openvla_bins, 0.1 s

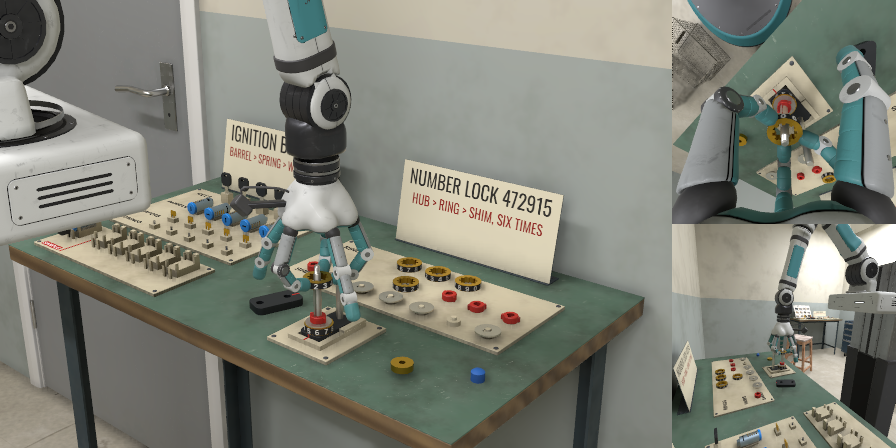R -23 81 1244, 1 93 35, 73 -25 64, 34, tips 0 -25 132, 89 -29 145, 15 21 132, -14 20 132, -99 -32 141. Base. Camera 593, -1 -94 -35

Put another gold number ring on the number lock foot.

128 136 132 127 128 127 30 128 128 128 128 128 128 128 128 128 128 128 128 128 128 128 128 128 128
